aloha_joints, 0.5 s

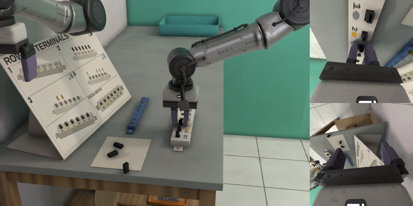R joints 22 -10 12 96 -15 -115 -14, 506 -246 265, 0 0 -100, 0 -100 0, 94. L joints 22 29 -86 97 25 -71 77, 246 100 37, 0 0 -100, -1 -100 0, 22. Torso joints 581. Camera 1155 193 519, -89 -16 -42, -17 99 -2
[0.379, 0.508, -1.501, 1.695, 0.436, -1.244, 1.350, 0.23, 0.382, -0.167, 0.210, 1.675, -0.255, -2.011, -0.247, 1.00, 0.581]

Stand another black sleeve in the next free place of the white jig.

[0.438, 0.492, -1.488, 1.728, 0.493, -1.305, 1.282, 0.23, 0.384, -0.167, 0.210, 1.673, -0.255, -2.010, -0.247, 1.00, 0.581]
